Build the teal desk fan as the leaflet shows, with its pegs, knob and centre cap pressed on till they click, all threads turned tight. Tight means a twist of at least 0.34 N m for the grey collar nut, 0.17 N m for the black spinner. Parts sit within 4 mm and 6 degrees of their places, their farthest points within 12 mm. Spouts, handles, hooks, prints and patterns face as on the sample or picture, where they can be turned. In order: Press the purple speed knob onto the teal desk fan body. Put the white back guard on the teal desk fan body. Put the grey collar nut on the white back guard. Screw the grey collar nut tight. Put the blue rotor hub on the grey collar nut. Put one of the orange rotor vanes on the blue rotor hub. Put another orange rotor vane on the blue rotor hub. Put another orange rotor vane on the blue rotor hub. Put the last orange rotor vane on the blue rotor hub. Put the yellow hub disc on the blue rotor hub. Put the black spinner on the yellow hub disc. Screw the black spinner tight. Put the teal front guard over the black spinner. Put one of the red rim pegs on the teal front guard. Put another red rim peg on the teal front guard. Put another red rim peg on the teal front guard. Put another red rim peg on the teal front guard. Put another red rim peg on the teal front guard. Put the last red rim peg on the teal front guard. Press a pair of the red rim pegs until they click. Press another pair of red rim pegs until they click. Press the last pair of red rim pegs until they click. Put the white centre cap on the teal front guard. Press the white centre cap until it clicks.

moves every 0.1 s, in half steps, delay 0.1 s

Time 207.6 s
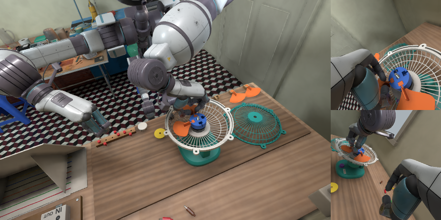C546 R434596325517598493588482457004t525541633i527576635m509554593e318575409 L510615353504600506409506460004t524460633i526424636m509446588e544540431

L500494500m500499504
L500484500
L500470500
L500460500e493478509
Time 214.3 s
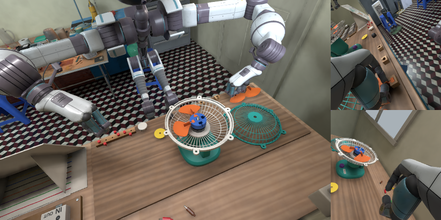C546 R434596325517598493588482457004t525541633i527576635m509554593e318574409 L572656412500600500594500535000t524454633i528433636m509445592e621591526

L500496500t501492496m500500496
L500490500t501491496i501508495m500500496
L500482500m500500496
L500476500m500500496
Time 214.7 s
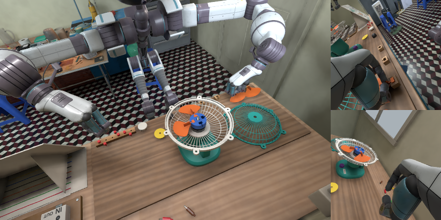C546 R434596325517598493588482457004t525541633i527576635m509554593e318574409 L572655412500600500594501535000t524453632i528433635m509446587e621590526

L500472500m500500496
L500470500e500486500
L500476500m500500496
hold
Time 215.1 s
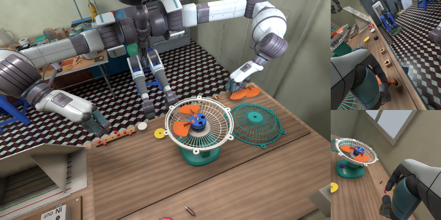C546 R434596325517598493588482457004t525541633i527576635m509554593e318575409 L572649412499600500594501535000t524453632i528433635m509446583e621589526

hold
Lm500499498
hold
L500498498
L493488489
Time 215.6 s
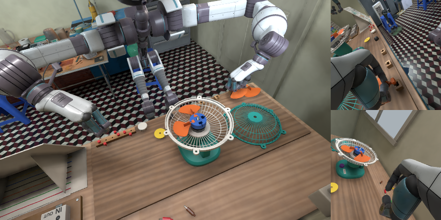C546 R434596325517598493588482457004t525541633i527576635m509554593e318575409 L572648412499600500594501535000t524453632i528433635m509445579e621588526

L484476478
L472454459
L464438444
L455426435500500502500e490466426
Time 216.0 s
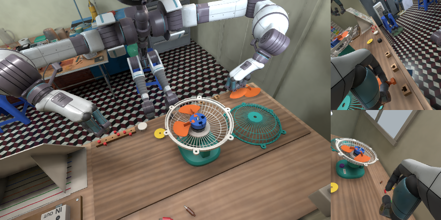C546 R434596325517598493589482457004t525541633i527576635m509554593e318575409 L569642406499600500594501535000t524453632i528433635m509445579e621587521

L453426434
L453422432498500502500
L453424432
L453424432498500502500e478464429
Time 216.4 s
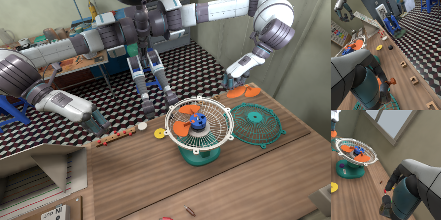C546 R434596325517598493588482457004t525541633i527576635m509554593e318574409 L559627393498600500594502535000t524453632i528433635m509445579e618581507

L453426432498498502500e475458431
L453428430
L450432426
L448444422498500502500
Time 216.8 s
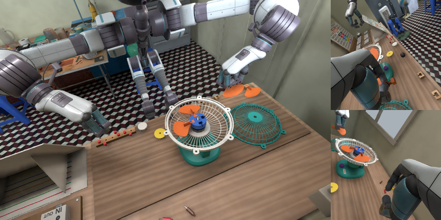C546 R434596325517598493588482457004t525541633i527576635m509554593e318574409 L550612379497600499593503536000t524453632i528433635m509445579e613573492

L445456417e457474415
L441472413e453476416
L437482411e447478414
L438492409498500502500e445486415
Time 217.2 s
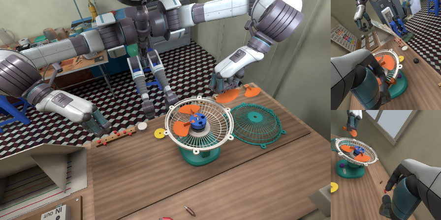C546 R434597325517598493589482457004t525541633i527576635m509554593e318575409 L539604362496600499593504535000t524453632i528433635m509445579e605568474

L438498409
L440504407
L440506409498498500500e434502420
L443510415e435502428
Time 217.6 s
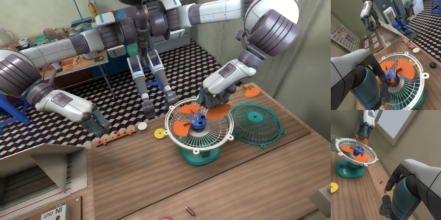C546 R434596325517598493589482457004t525541633i527576635m509554593e318574409 L526603344495600498593505535000t524453632i528433635m509445579e592566456

L450518428e442508439
L471530457496500502500e468512462
L490536483e495518487
L504524498
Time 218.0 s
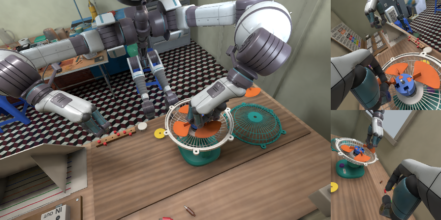C546 R433597325517598493588482457004t525541633i527576635m509554593e318575409 L517607332495600498593505536000t524453632i528433635m509445579e581567443

L504512502
hold
hold
hold
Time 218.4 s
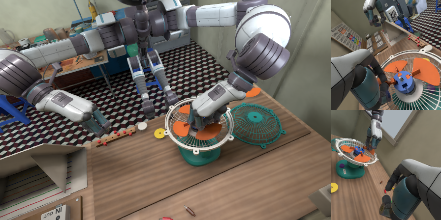C546 R434596325517598493588482457004t525541633i527576635m509554593e318575409 L518609332495600497593506536000t524453632i528433635m509445579e582569444

L500506502498500500500
L500512502496498500500
L500514502
L500512502
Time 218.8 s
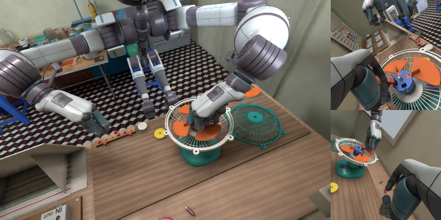C546 R434596325517598493588482457004t525541633i527576635m509554593e318575409 L518611332495600495593506537000t524453632i528433635m509445579e583570444

L498512500
L500514500
L500510500
hold
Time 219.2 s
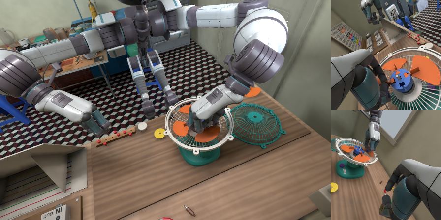C546 R434596325517598493588482457004t525541633i527576635m509554593e318575409 L518614332495600495593506537000t524453632i528433635m509445579e583571445

hold
hold
L500506500
L500512500500502502500
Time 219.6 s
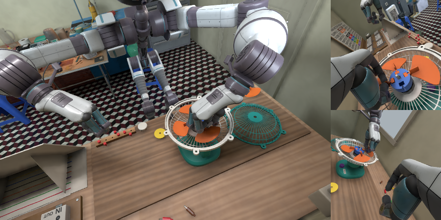C546 R434596325517598493588482457004t525541633i527576635m509554593e318575409 L518614332495600495593507537000t524453632i528433635m509445579e583572445

hold
hold
L498500500
hold
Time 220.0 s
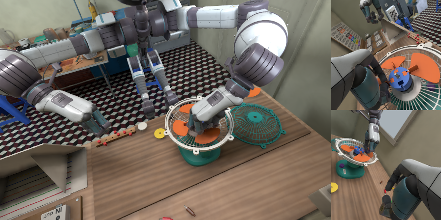C546 R434596325517598493588482457004t525541633i527576635m509554593e318575409 L518615332494600495593507536000t524453632i528433635m509445579e584573445

hold
hold
Lt501494498i501507496
Lt500498499i500502499
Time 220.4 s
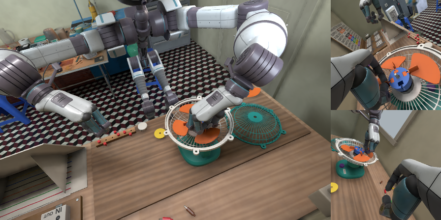C546 R434596325517598493588482457004t525541633i527576635m509554593e318575409 L517615332494600495593507536000t524453632i528433635m509445579e584573445

Lt500501500i500499500
hold
Lt500501500i500499500
Lt500501500i500499500
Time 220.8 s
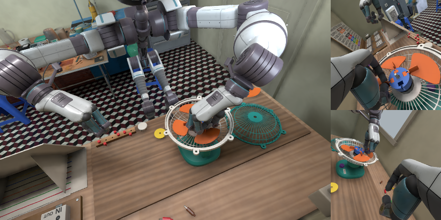C546 R434596325517598493588482457004t525541633i527576635m509554593e318575409 L517615332494600495593507536000t524454632i527432635m509445579e584573445

Lt500503500i499497500
Lt501507500i499493499m500501504
Li499493500m500501508
Lt500504501m500502509
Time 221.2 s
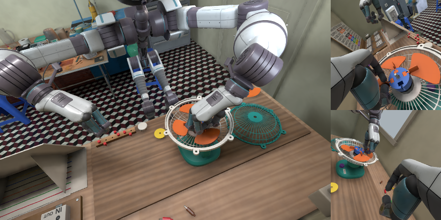C546 R434596325517598493588482457004t525541633i527576635m509554593e318575409 L517615332494600495593507536001t524458632i527427635m509445581e584573445

L502498500t500501501m500500508
L502490500m500499506
L500480500m500499504e496482500
L498466500m499500503
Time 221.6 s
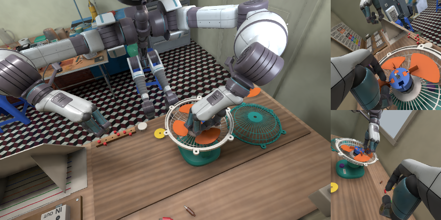C546 R434596325517598493588482457004t525541633i527576635m509554593e318575409 L518614332494600495593507536005t524461633i526424635m509446591e584573445

L498456500t500499500
L500454500
L500462500
L500478500
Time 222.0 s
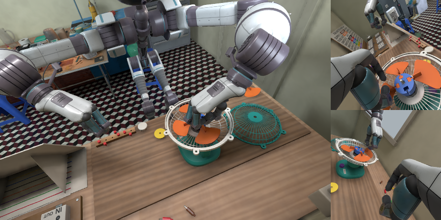C546 R434596325517598493588482457004t525541633i527576635m509554593e318574409 L517606332494600495593507536004t524460633i526424635m508446593e582569445

hold
hold
hold
L513500509t500501500i500499500
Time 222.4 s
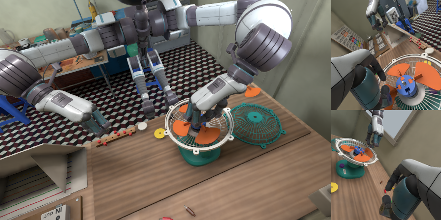C546 R434596325517598493588482457004t525541633i527576635m509554593e318575409 L517604332494600495593507536004t524460633i526424635m508446593e582568445

L530500523e523494525
L555500544e543494545
L572498560502500498500
L583498570
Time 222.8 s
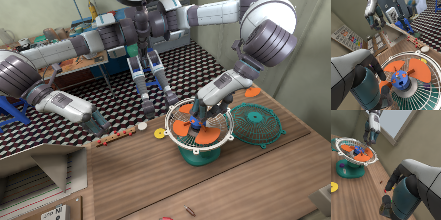C546 R434597325517598493588482457004t525541633i527576635m509554593e318575409 L524604338494600495593507536005t524460633i526423635m508446593e586567449

L584504574e560508573
L582512575e560508579
L578518577502500498500
L572528580504500498500
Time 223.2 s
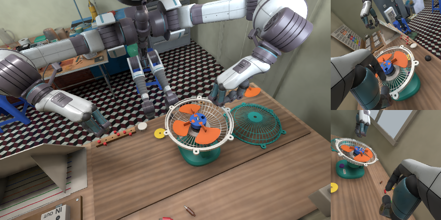C546 R434596325517598493588482457004t525541633i527576635m509554593e318575409 L541605353495600495593506536005t524461633i526423635m508446593e599568464

L570534580e548520580
L566540580
L564542579502500498500
L561546581
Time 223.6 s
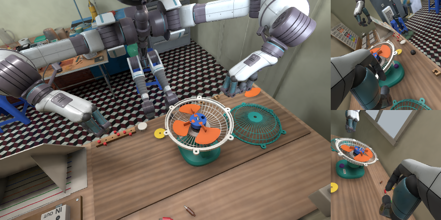C546 R434596325517598493588482457004t525541633i527576635m509554593e318575409 L554612369496600496593505536005t524461633i526423635m508446593e609573481

L561544581504500498500e533524582
L561546581e529518584
L562544579502502498500
L562544579502502498500
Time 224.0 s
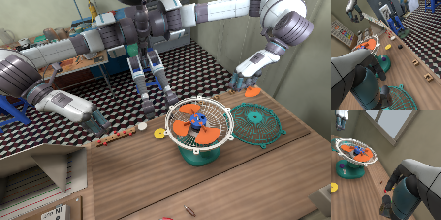C546 R434596325517598493588482457004t525541633i527576635m509554593e318575409 L567622385497600497593504536005t524461633i526423635m508446593e616578498

L561546581
L561546581504500498500e515520584
L563546581e511516586
L562544579
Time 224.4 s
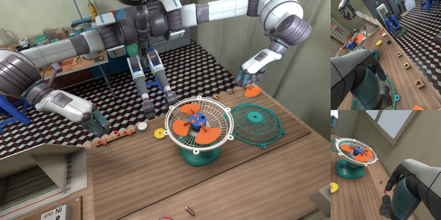C546 R434596325517598493588482457004t525541633i527576635m509554593e318575409 L579631401498600498593502536005t524461633i526423635m508446593e620583515

L562546579502500498500
L556550573
L550550562502500498500
L528550539
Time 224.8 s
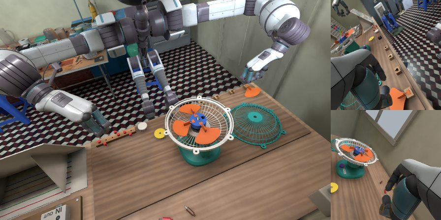C546 R434596325517598493588482457004t525541633i527576635m509554593e318575409 L591640417499600499593501536005t524461633i526423635m508446593e621588532

L510542515
L500528502
hold
hold
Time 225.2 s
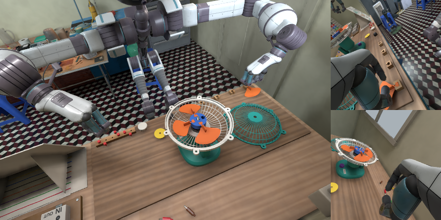C546 R434596325517598493588482457004t525541633i527576635m509554593e318575409 L593648420499600500593501536005t524461633i526423635m508446593e621590536

hold
hold
L500510498
L500522498502502498500
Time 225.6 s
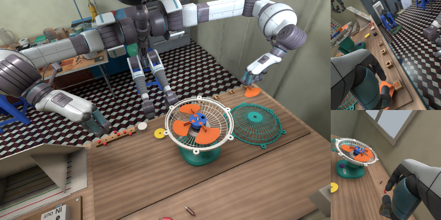C546 R434596325517598493588482457004t525541633i527576635m509554593e318575409 L594647420499600500593501536005t524461633i526423635m508446593e621590536

L500532498
L500530498500502500500e501498494
L500528500
L500522500
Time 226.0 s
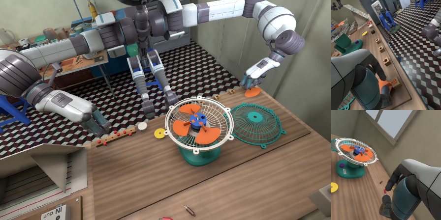C546 R434597325517598493588482457004t525541633i527576635m509554593e318575409 L594653420500600500594500535005t524461633i526423635m508446593e621591535

hold
L500506500
hold
hold
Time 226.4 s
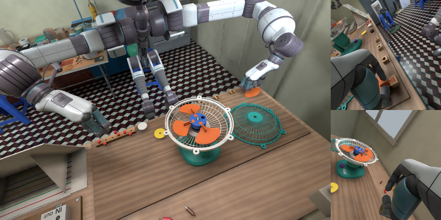C546 R434596325517598493588482457004t525541633i527576635m509554593e318575409 L593656420500600500594500535005t524461633i526423635m508446593e621591535

hold
Lt500496500i500504500
Lt500495500i500505500
Lt500495500i501505500
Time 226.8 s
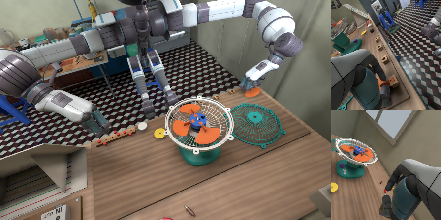C546 R434596325517598493588482457004t525541633i527576635m509554593e318575409 L593656420500600500594500535003t524459633i526425636m508446593e621591535

Lt500496500i501505500
Li501505500
Lt500497500i500505500
Lt500501500i500505500
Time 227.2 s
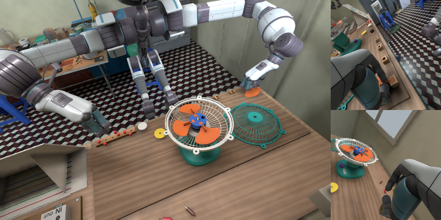C546 R434596325517598493588482457004t525541633i527576635m509554593e318575409 L593656420500600500594500535000t524454633i528431636m508446593e621591535

Lt500499499i500502499
Lt501495497i501504497m501500497
Lt502491495i502507495m501501496
L500496500
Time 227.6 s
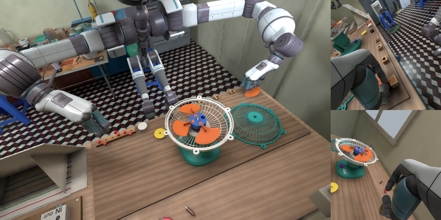C546 R434596325517598493588482457004t525541633i527576635m509554593e318575409 L593656420500600500594500535000t524454633i528433635m509446591e621591535

L500490500t501491497i502508496m500500496
L500482500i501508496m500500496
L500476500m500500496
L500472500m500500496
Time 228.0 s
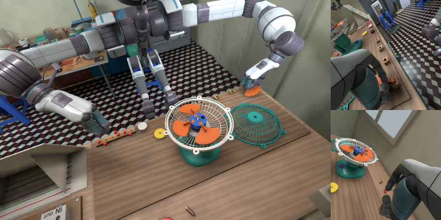C546 R434596325517598493588482457004t525541633i527576635m509554593e318575409 L593653420500600500594500535000t525452633i529433635m509447586e621591535

L500470500
L500478500i501509495m500500496
L500488500
hold
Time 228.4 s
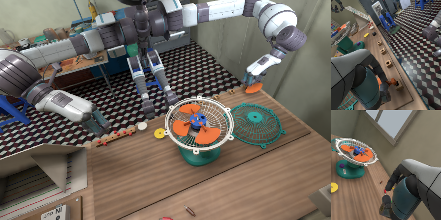C546 R434596325517598493588482457004t525541633i527576635m509554593e318575409 L593648420500600500594500535000t524452633i527433636m509447582e621590535

Lm500499498
hold
hold
Lm500498499
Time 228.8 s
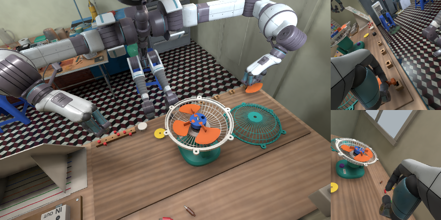C546 R434596325517598493588482457004t525541633i527576635m509554593e318575409 L593648420500600500594500535000t524452633i527433636m509446579e621590535

hold
hold
L491492489500494500500
L479482476500484500500
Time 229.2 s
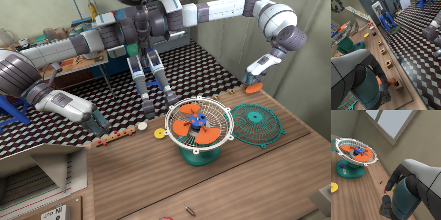C546 R434596325517598493588482457004t525541633i527576635m509554593e318575409 L593648420500600500594500535000t524452633i527433636m509444579e621590535

L458466457498472500500
L446456444498464500500e500482478
L437446433498458502500e499480470
L433444428498454502500e500476466
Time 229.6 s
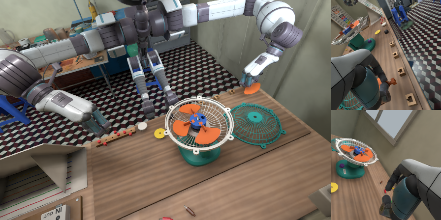C546 R434596325517598493589482457004t525541633i527576635m509554593e318575409 L585641411500600500585500553000t524452633i527433636m509444579e621588533

L433446430496454502500e498478464
L433446430496454502500e498474460
L433446430496454502500e495470453
L431446430496454502500e492462445
